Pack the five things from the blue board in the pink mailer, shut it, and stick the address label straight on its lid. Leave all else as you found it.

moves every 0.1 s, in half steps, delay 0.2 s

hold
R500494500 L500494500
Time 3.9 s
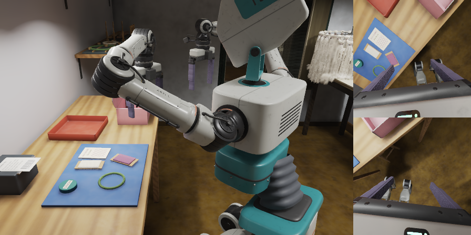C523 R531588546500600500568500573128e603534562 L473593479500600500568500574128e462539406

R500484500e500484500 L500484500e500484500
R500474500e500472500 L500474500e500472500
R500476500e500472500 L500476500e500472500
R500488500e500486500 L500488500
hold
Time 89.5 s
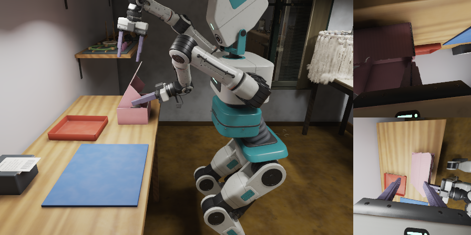C523 R443561561480598500598520497079e506525608 L450608542406534498502501400002e508536487

R523542501500500497500
R531538501499500496497
R530538500500500494500
R525544501500500492493
R517550501499500493500e498510518
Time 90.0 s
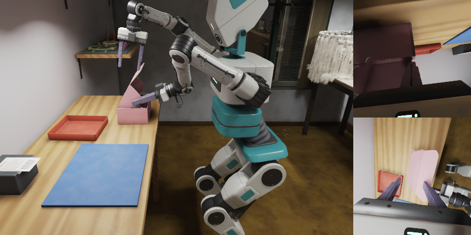C523 R447572561482598500598518501078e506528616 L450608542406533498502501400002e507536487

R514552501500500494495
R511550500500500494500
R508552500500500494489
R501548501500500494500
R490542501502500496485
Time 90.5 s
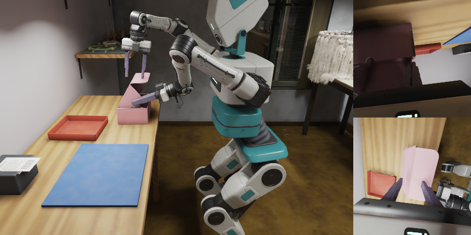C523 R452585561489599499599511501054e504531620 L450608542406533498502501400002e508536487

R484536501
R482536501500500497492
R476532500 L500500500
R479532500500502497497
R482522501
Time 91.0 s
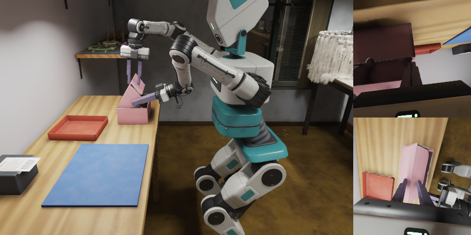C523 R449591561490600500600510501034e502535618 L450608542406533498502501400002e507536487

R487514501
R490510501500500500500
R493506501
R496504501
hold
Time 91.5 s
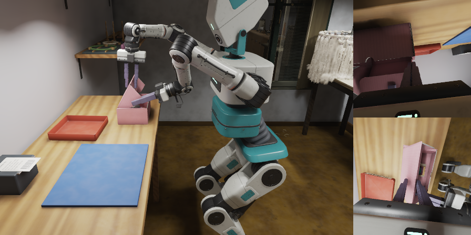C523 R446594561492600500600508501032e501536617 L450608542406534498502501400002e508536487

L500502500503500500518
hold
hold
hold
L501498501
L511496500500500497500
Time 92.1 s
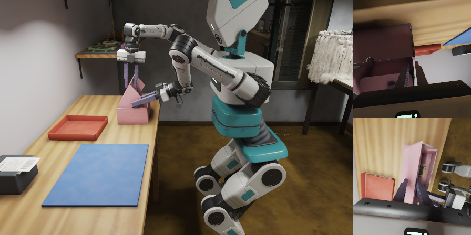C523 R446594561492600500600508501032e501536617 L450608542406534498502502400020e508536487

L524490500500500494500
L544484498499500490500e516474491
L558478493499500487500e521466484
L553480475501500483500
L535486452501500480500
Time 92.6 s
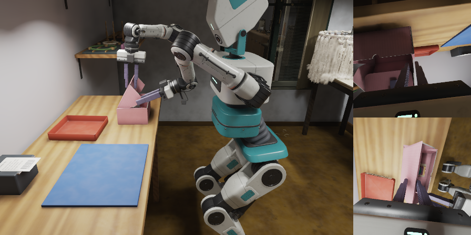C523 R446594561492600499600509501032e501536617 L461604541409542499502502400020e511531484

R499502501501500501500 L515494424500500479500
R500504500501500504500 L498498407500500476500e534488377
R504510502501502513500 L491500413500500479500e537494387
R511516500500502521500 L492500432499500484500e532502414
R515520502499500528500 L495502459499500490500e522504450
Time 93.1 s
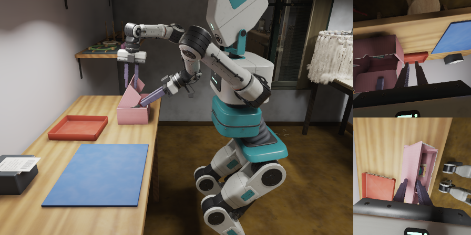C523 R447594561487599500599513500032e502535620 L463602522418558499502502400020e518527457

R518524502500500533500 L497502481
R520528501500500535500 L499500496
R518530502500500535500 L499500499500498500500
R515530502500502533500e519486518
R514530501500502533500 L499500501
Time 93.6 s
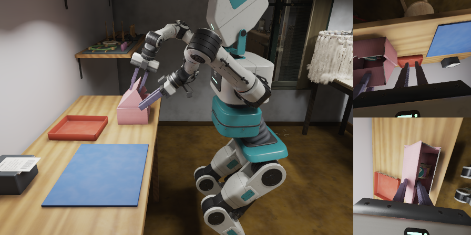C523 R452600561455589499589545501032e508532631 L462602516421561499502501400020e521527450

R511530500500500533500
R510528502500500530500
R507522502500500521500
R506516500501500513500
R503508500500500506500
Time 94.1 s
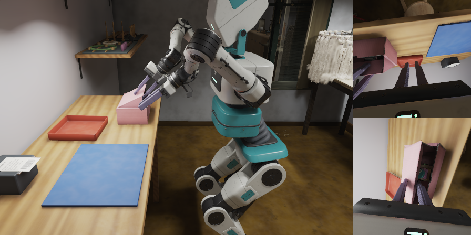C523 R455607561431572500572569500033e509530630 L462602516421561499503501400020e521527450

hold
hold
R501502501500500492510 L495500491493508498503
R504500502501500483522 L490500480485516495506
R508500503500500473500 L480498464475528493500
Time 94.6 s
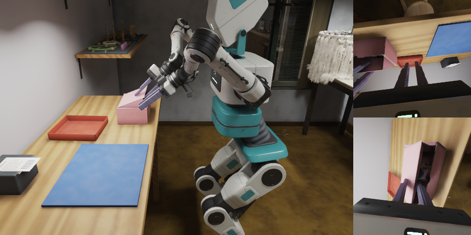C523 R455608561430572499572570500033e509530630 L462602515421562499500499400020e522527449

R511498503500500465533e507498510 L471498451465538491504
R514500503502500458500 L469498442459544491500
R514500501500500456522 L467498438457548491503
R514506501499500455500 L467500438454548491500e533520450
R514514501500500456500 L464498438454548491503e522530456
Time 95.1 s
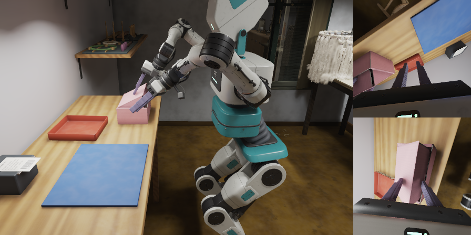C523 R458607561458591500591542501072e509531632 L455602502427569505465469412032e532529434

R511522500500500459500 L466500436452550489500e516528464
R508526500500500462500 L466500436452550489504e510530469
R506526500501500469500 L466498436454548491500e505526479
R501524501501498477497 L466500433454548491500
R499516501501498486500 L465498432456546494500
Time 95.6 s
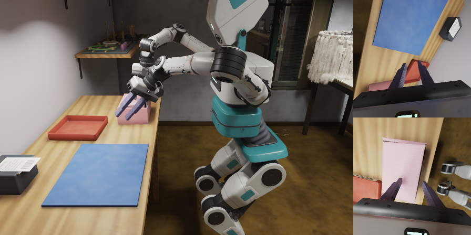C523 R461612561496600500600504501071e503538627 L444601482437578504427443462039e536537425

R496504501500496494487 L460500433462540497503
R493482504501488499500 L452506433471528504500e496530484
R488460508500478500495 L442508431482516513500e500542476
R481446518500462500500 L437510428491506522500e505538476
R475444529501450501495 L434512428497502527503e509534478
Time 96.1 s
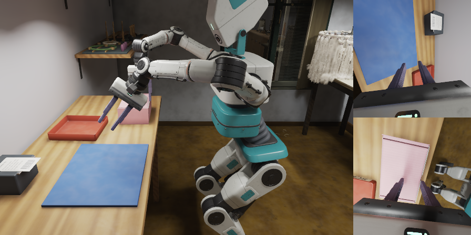C523 R460609562500600499599500511053e501539625 L433602465437577500423437498042e536544421

R470454536501444501500 L434512431499500528500e508546476
R469466540500440500495 L434512428499500528500e502554479
R468472543500438500500 L431512428502500528500
R470472544500436500495 L432512429502500528503
R470472544501436501500 L435510429499500528500
